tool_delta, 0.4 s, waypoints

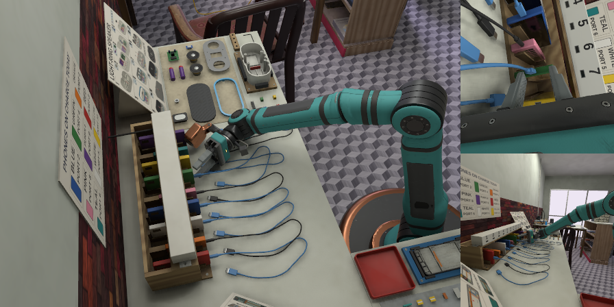R -127 1056 713, -65 10 -75, -11 -99 -4, 38. Camera 1964, -2 81 59, 100 3 0

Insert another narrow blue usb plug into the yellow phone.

R500502495500499500499
